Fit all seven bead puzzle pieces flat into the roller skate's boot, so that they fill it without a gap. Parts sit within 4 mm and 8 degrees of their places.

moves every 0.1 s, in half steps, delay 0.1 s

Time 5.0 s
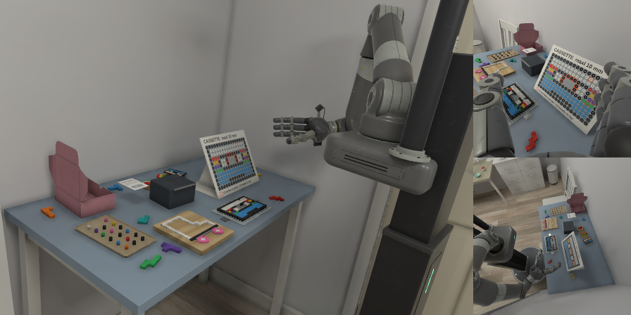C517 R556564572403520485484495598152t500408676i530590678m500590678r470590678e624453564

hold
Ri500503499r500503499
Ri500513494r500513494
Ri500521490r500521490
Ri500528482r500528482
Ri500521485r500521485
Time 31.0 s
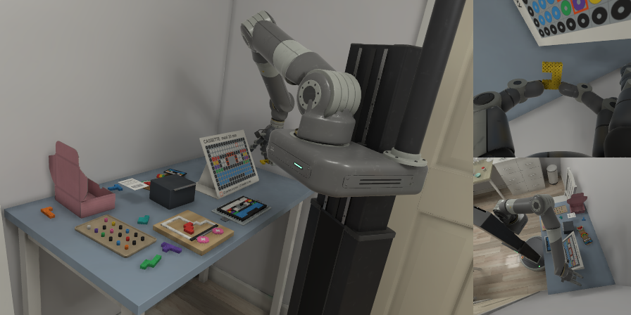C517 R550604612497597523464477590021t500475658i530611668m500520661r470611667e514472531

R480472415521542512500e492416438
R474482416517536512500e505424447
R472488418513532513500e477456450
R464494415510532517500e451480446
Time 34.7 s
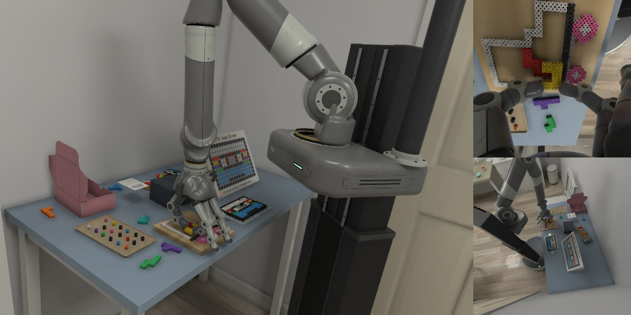C517 R483620465502600498583497445021t500475658i530611668m500520661r470610667e484452466

R498506500
R500504500
R500504500
R500504502
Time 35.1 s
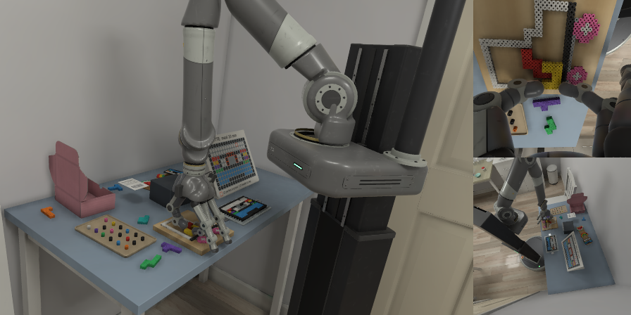C517 R483621465503600498583496445021t500475658i530611668m500520661r470610667e483453466

hold
R500502502
R500504500e495506490
R500506500
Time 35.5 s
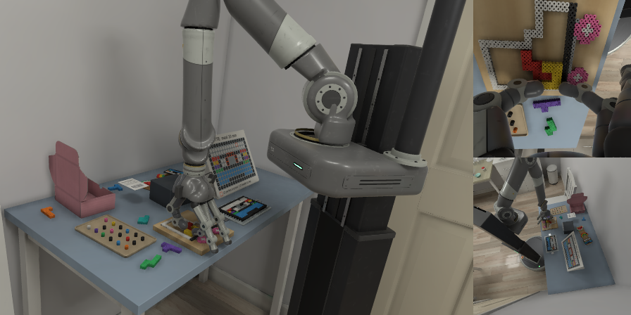C517 R483622466503600498583496445021t500475658i530611668m500520661r470610667e482454466

R502506498
R502506498
hold
hold
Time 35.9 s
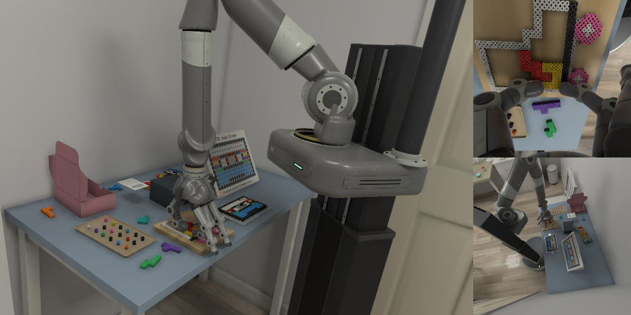C517 R483623465503600498583496445021t500475658i530611668m500520661r470610667e481455464

R500500500
hold
Rt500502499m500497499r500500501
Rt500501500m500499500r500500501
Rt500499500m500501500r500499500
Rt500497500m500503500r500499500
hold
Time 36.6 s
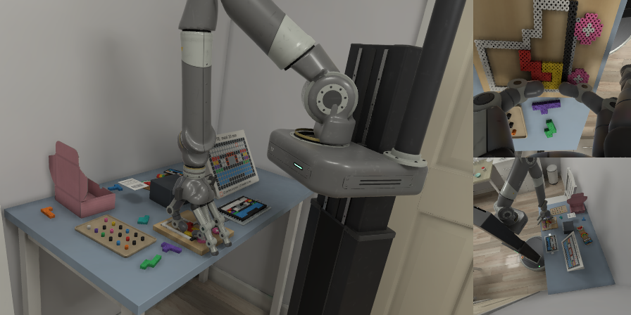C517 R483623465503600498583496445021t500475658i530611668m500520661r470610668e481455464

Rt500497500
hold
hold
Rt500499500
Rt500499500
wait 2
R500490500
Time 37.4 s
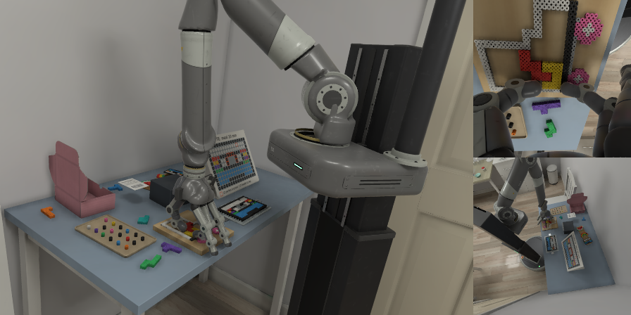C517 R483623465503600498583496445027t500472658i530611668m500523661r470610667e481455464

R498478496
R488468479500494500500t500502500i500506495m500501499r500507496
R474464458500486500500t500501500i500510493m500503499r500511493
R458472432500478502500i500511491r500512492
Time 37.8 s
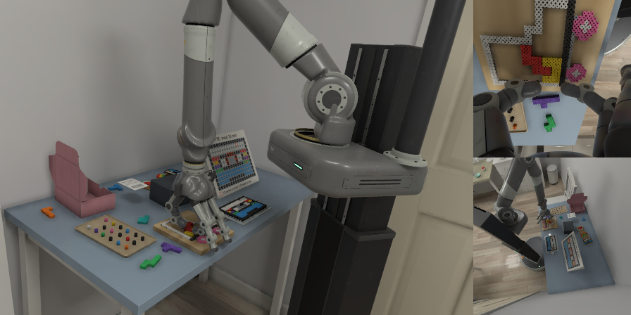C517 R482619463503600498584496446028t500472658i530611667m500523661r470611667e485451465

R444484413500474502500i500509493m500502500r500508494
R439496405502472502500r500505496
R443508409500472500500i500503497
R455522426500478500500
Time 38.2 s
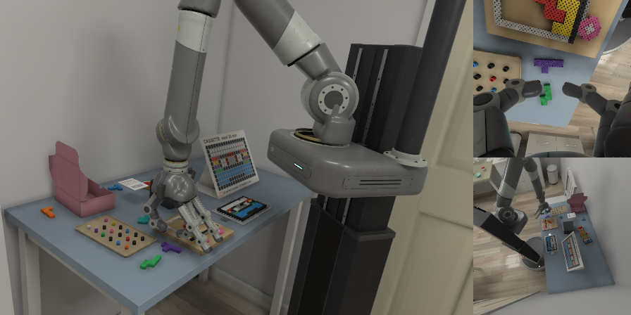C517 R470615446502600499593498463029t500473658i530624658m500526660r470623659e486449457

R467532449500484502500
R481530472500490502500i500501499
R493522489
hold
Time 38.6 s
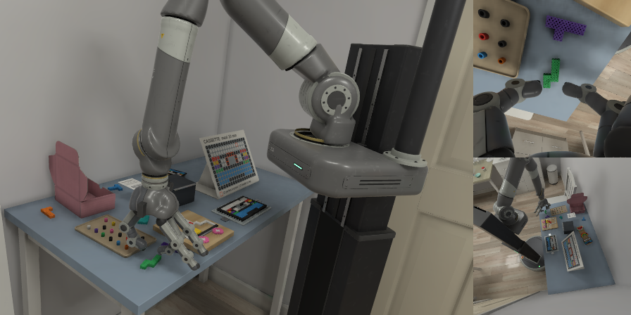C517 R463621433502600500597498476029t500473658i530624657m500526660r470624657e480456449

R502502502
hold
hold
R500512500
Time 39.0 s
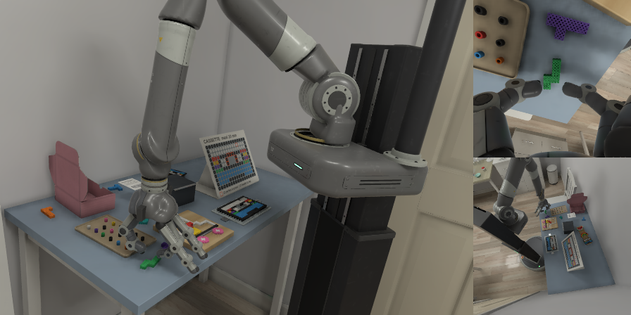C517 R463622433502600500597498476029t500473658i530625657m500526660r470624657e480457448

R500522500500498500500
R500522500
R500518500
R500512500
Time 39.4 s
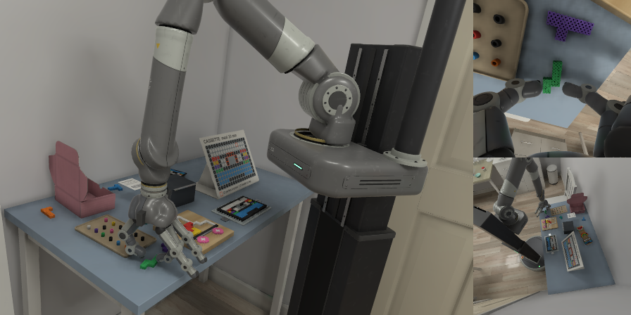C517 R463626433502600500597498477029t500473658i530625657m500526660r470624657e478460446

R500508500
hold
hold
hold
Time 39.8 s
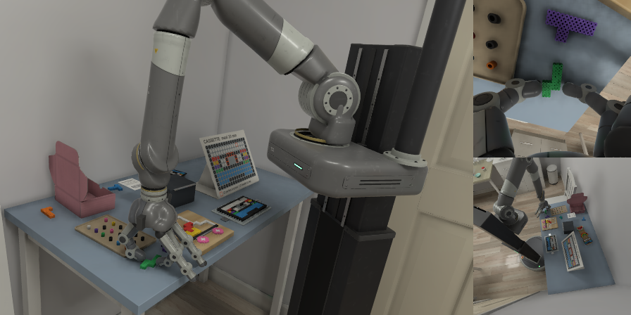C517 R463628433502600500597498477029t500473658i530625657m500526660r470624657e477461445

Rt500505500m500495500
hold
Rm500495500
Rt500503500m500495500
Rt500498499m500499499
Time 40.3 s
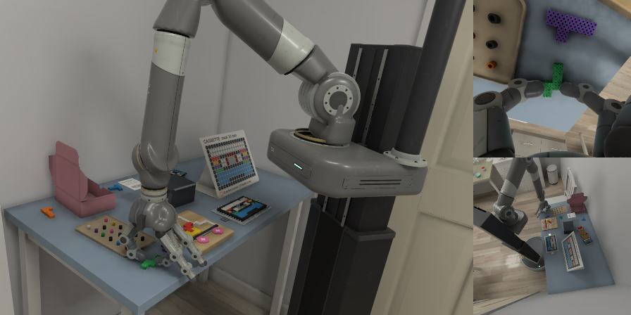C517 R463628433502600500597498477022t500477658i530625657m500522661r470624657e477461445

Rt500500499i500496504m500497498r500498502
Ri500494505r500496504
Rt500502499i500493506m500497499r500494505
Ri500493506
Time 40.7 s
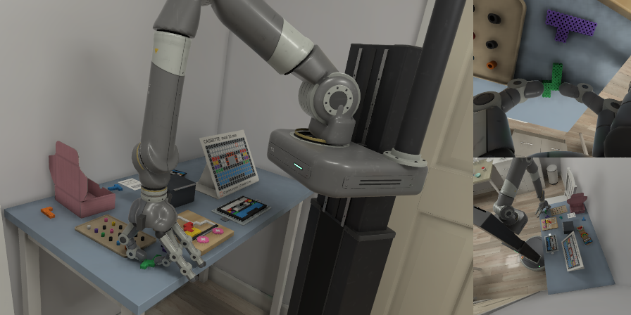C517 R463628433502600500597498477022t500475658i530621660m500521660r470622660e477461445

Ri500492506r500496503
Ri500494504r500496503
R500494500i500498501r500495503
R500482502i500498501r500495503
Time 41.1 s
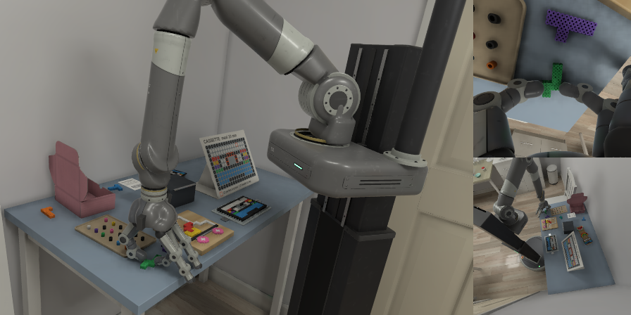C517 R463628433502600500597498477021t500476658i530612667m500521660r470616664e477461445

R507468513500504500500r500496503
R517454533500510498500
R531448557500516498500
R544452584500520498500
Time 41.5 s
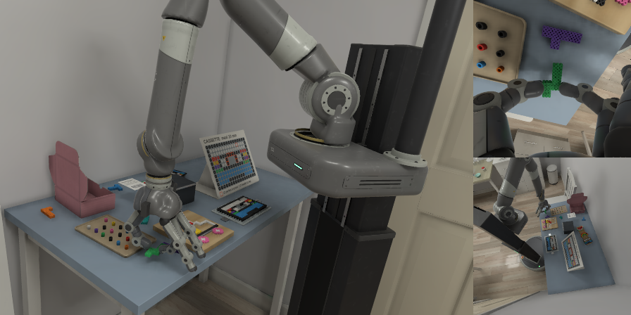C517 R465619438502600500596498472021t500476658i530611667m500521660r470612667e481455450

R552462604500522498500
R555476613500524498500
R557492613502522498500
R556506607502520498500
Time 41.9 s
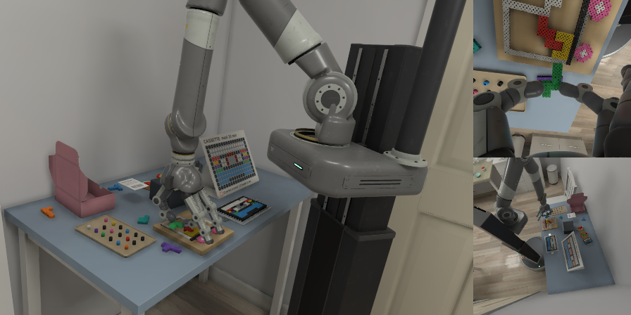C517 R479612464503600499589497454021t500476658i530611667m500521660r470611667e490445469

R552518590502518502500
R544528566503514506500
R530530537505508506500
R514526517
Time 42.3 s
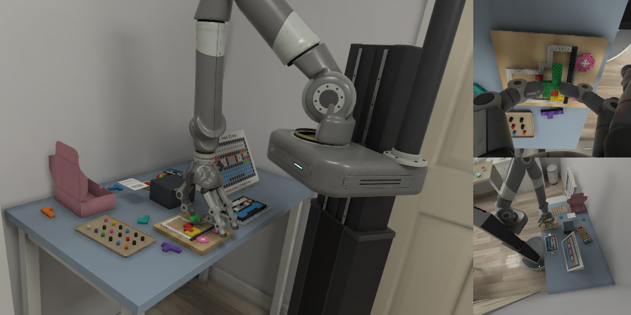C517 R488618480500600500583500445021t500476658i530611667m500521660r470611668e486450470

R503518506
hold
hold
R500500498500500500500
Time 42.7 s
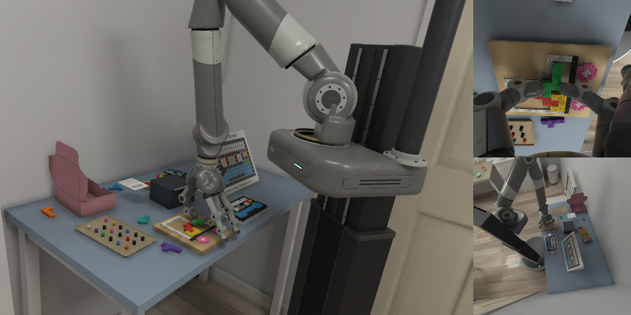C517 R488620480500600501583501444021t500476658i530611667m500521660r470611668e483453468

hold
hold
hold
R500502500498500498500
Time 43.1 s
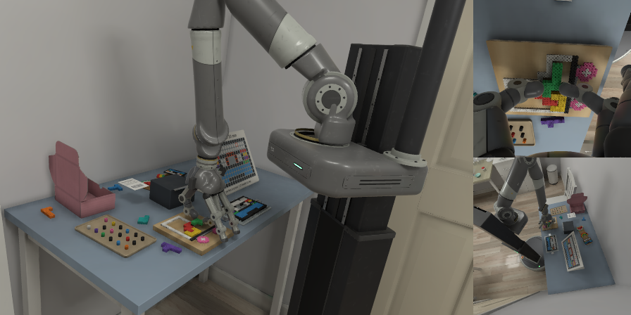C517 R488620480500600501583501444021t500476658i530611667m500521660r470611668e483453468

R500506500
R500506502
R500504500
R500504498
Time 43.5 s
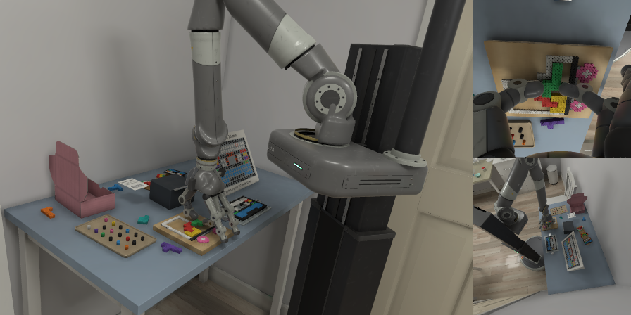C517 R489621480501600500583499444021t500476658i530611667m500521660r470611668e483454470

R498504498
R498504498
R500504498
R500504500
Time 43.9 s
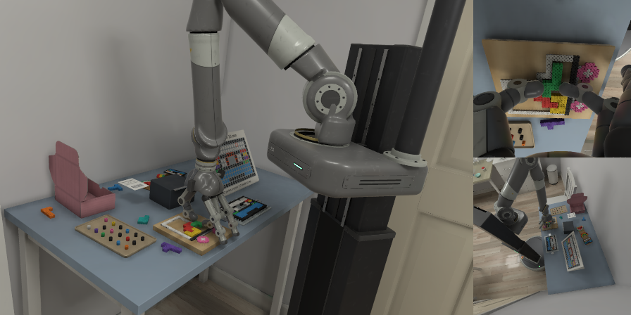C517 R488622480501600500583499444021t500476658i530611667m500521660r470611668e482455469

R500506502
R500506502
hold
R500500500
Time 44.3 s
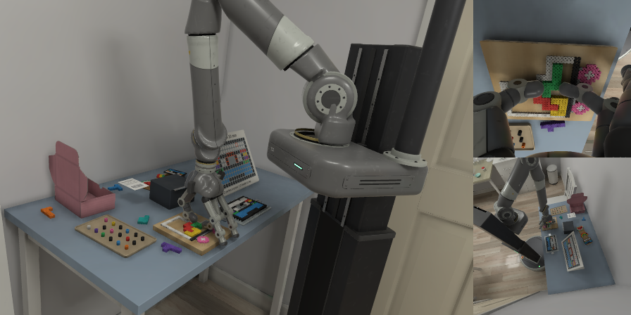C517 R488623480501600500583499444021t500476658i530611667m500521660r470611668e481456469

hold
hold
Rt500501500m500498500
Rt500499500m500499500
Rt500498500m500502500
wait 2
Ri500506495m500502500r500506495
Ri500510493r500510493
Ri500511492r500511492
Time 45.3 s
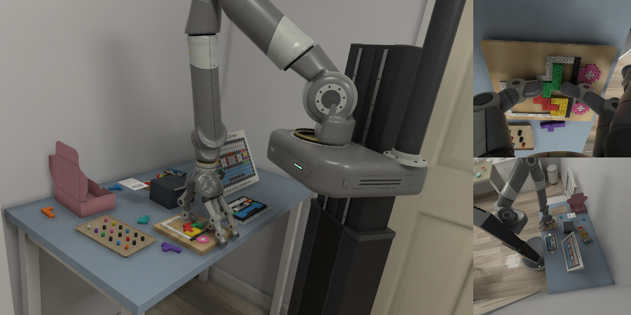C517 R488623480501600500583499444025t500474658i530613666m500523660r470614666e481456469

Ri500508494r500508494
Ri500504496r500504496
hold
R500494500r500502498
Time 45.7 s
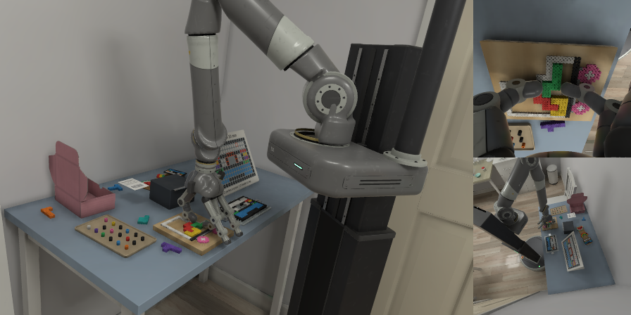C517 R488623480501600500583499444026t500474658i530623658m500523660r470623659e481456469

R500484502
R492476503498494498500
R478474502496484498500i500501500
R467476507496478498500t500499500m500502500
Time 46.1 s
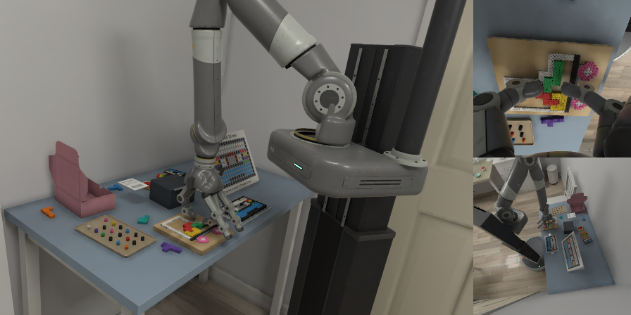C517 R487619480501600499585498447026t500474658i530624657m500523660r470625657e485453472

R461482508496474496500
R455488508496470496500e543504598
R453490510494470499500e539514591
R451492509492470499500e534522585
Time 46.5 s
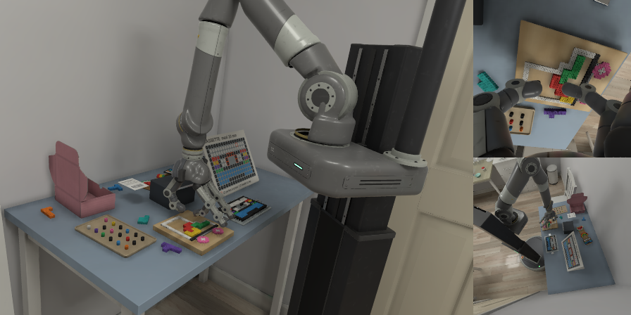C517 R478616482504600497594495467029t500473658i530625657m500525660r470625657e494450491

R435494510490460497500
R415500512486448495500
R403506513484442497500
R401514513482442500500
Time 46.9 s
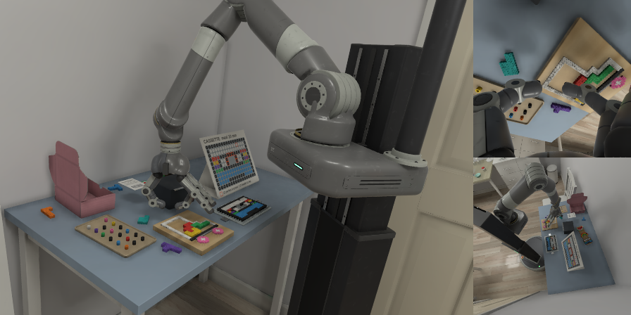C517 R462615484509599491600491502029t500473658i530625657m500525660r470625657e500459511

R417522510484450499500
R440530508488462501500
R466530503492476503500
R486522501
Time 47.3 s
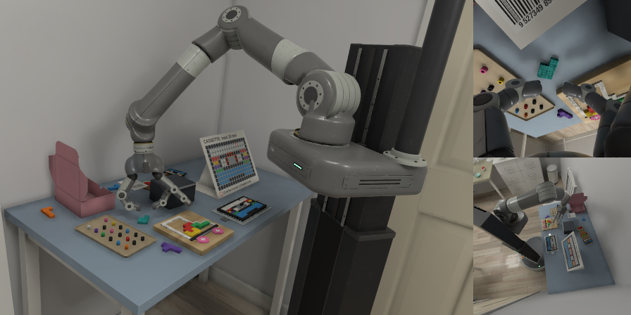C517 R445620486515598484593492537029t500473658i530625657m500525660r470625657e498478523

R498512500
hold
R500500500500500500500
hold
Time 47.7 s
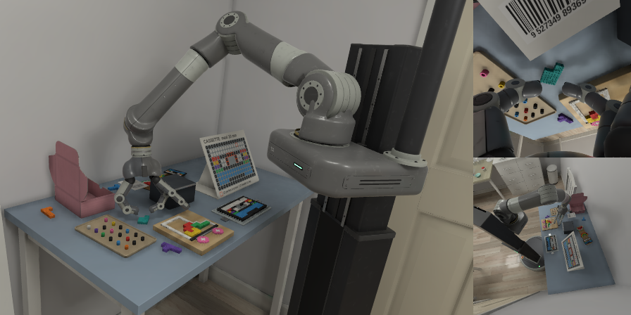C517 R445622486514598483592493539029t500473658i530625657m500525660r470625657e497482524

hold
R502506500
R502516500
R500522500
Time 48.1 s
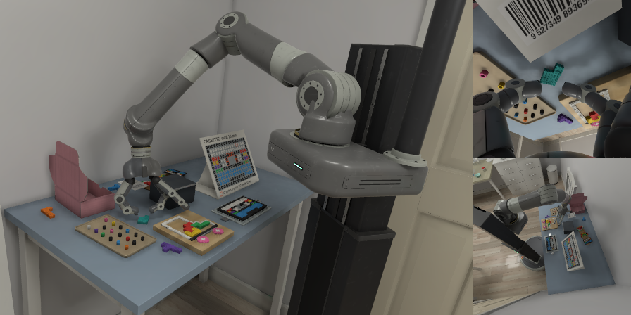C517 R445623486515597483592493539029t500473658i530625657m500525660r470625657e497482524

R500520500
R502516500
R500510500
R500504500
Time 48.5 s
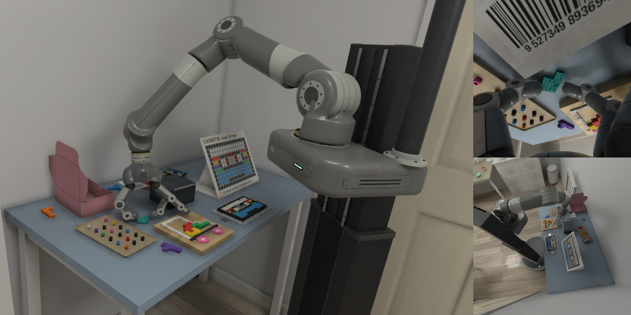C517 R445627486515597483592493539029t500473658i530625657m500525660r470625657e495486524

hold
R500500500
Rt500501500m500499500
Rt500506500m500495500
hold
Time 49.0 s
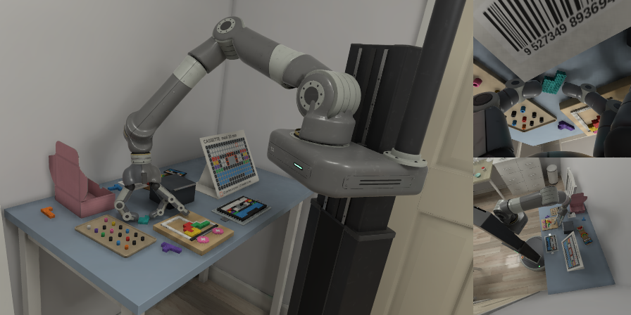C517 R445628486514598483592493539028t500473658i530625657m500525660r470625657e495486524

Rm500495500
Rt500503500m500495500
Rt500499499i500499501m500497498r500499501
Ri500496503m500496497r500494505
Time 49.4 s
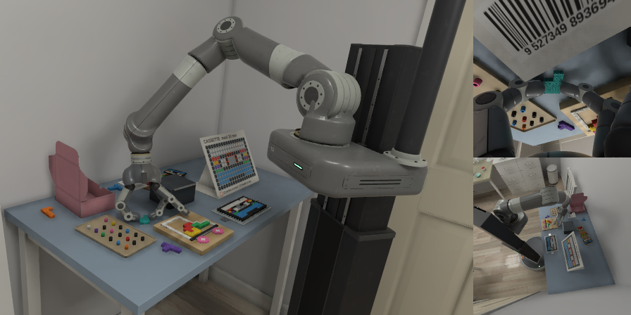C517 R445628486514598483592493539021t500477658i530625657m500522662r470625657e495486524

Ri500494505r500493506
Rt500502499i500494505m500496499r500493506
Rt500503499i500492506r500493506
hold
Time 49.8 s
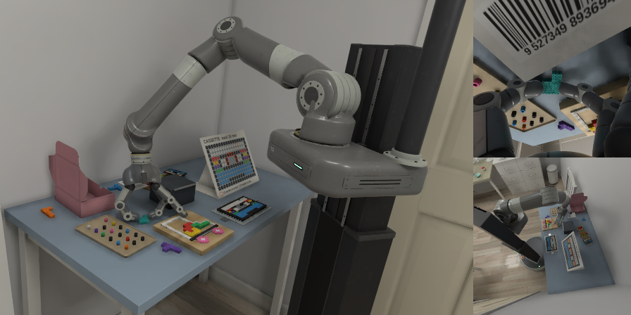C517 R445628486515598483592493539021t500475658i530619662m500520660r470619662e495486524

Ri500494504r500497503
R500496498i500496503r500499501
R500490498
R504478498500498502500
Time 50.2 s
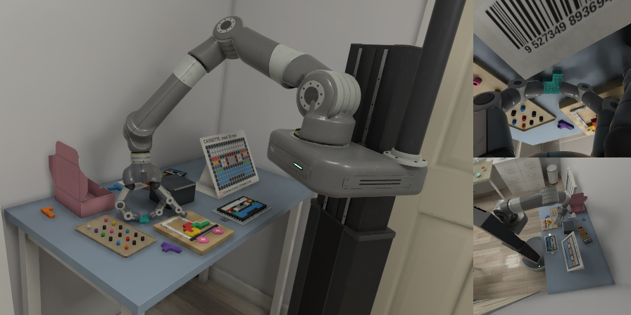C517 R445627486515597483592493539021t500476658i530612667m500521661r470617664e495486524

R516466497500492502500
R538458495500480502500
R564456492500466502500
R585462486500454500500
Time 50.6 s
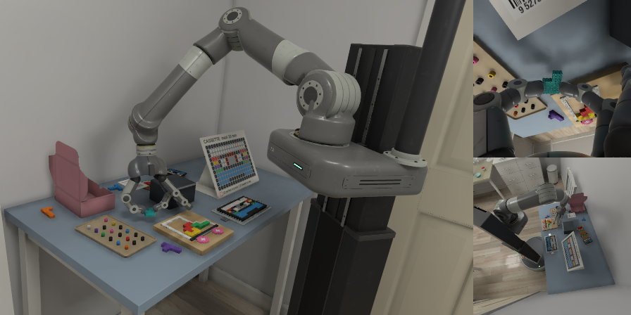C517 R451619485515598485587494549021t500476658i530611668m500521661r470616664e499479524

R597472487498446500500
R587492490496448500500e538484519
R570514494496456498500
R542528496498472498500
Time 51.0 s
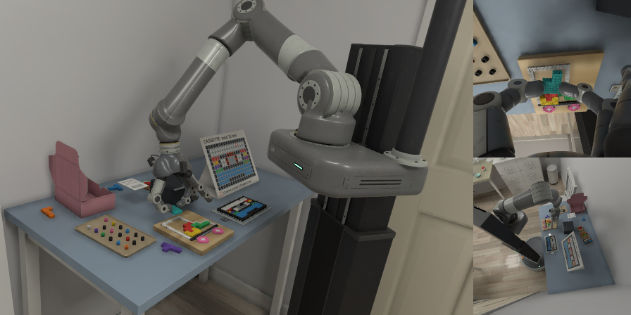C517 R470615483518598490562496578021t500476658i530611668m500521661r470616664e508470526

R518528498500488498500
R506518497
R500508498
R498502500500500500500
